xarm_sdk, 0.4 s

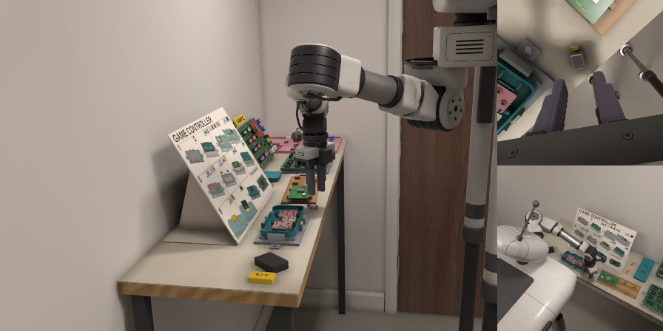R 526 -86 61, 0 1 -100, -53 -85 -1, 30. Base. Camera 328 1249 483, 27 -93 -25, -96 -26 -6
arm.set_servo_cartesian([526.2, -85.7, 61.3, -179.5, 0.5, -31.7])
arm.set_gripper_position(233)
base.move(0.0, 0.0, 0.0)

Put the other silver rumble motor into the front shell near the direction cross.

arm.set_servo_cartesian([528.7, -86.8, 56.9, -179.8, 0.2, -31.6])
base.move(-0.1, 0.1, 0.0)
